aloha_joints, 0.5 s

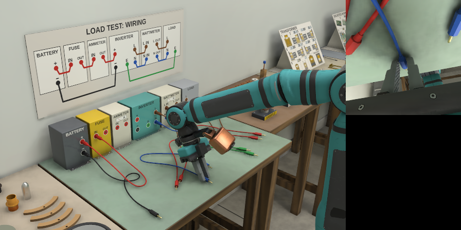R joints 5 -2 119 6 92 -169, 489 -17 17, -46 14 -87, -30 -95 0, 15. Camera 106 1005 742, 40 -82 -42, -90 -44 0
[0.091, -0.043, 2.072, 0.100, 1.608, -2.952, 0.14]

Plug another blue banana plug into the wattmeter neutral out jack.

[0.107, -0.062, 2.023, 0.113, 1.670, -2.931, 0.00]
